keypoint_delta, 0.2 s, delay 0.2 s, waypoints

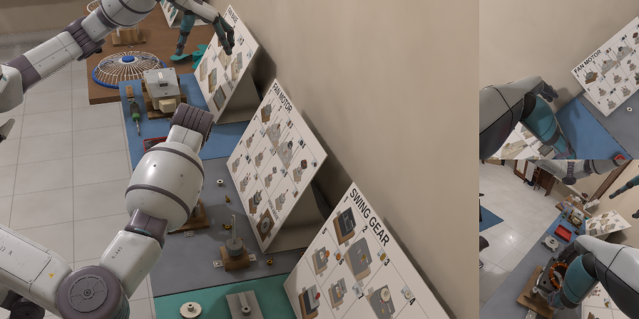R -167 883 1291, 0 100 0, -23 0 97, 72, tips 21 12 153, 33 104 155, 9 104 155. L -117 684 1669, 0 100 0, -100 0 -5, 119, tips 22 14 152, 30 -130 154, 6 -130 154. Camera 1004, -1 54 84, 100 2 0

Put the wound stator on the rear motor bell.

R499515500498499514505499486t502527497i499486499m500486498 L499499500
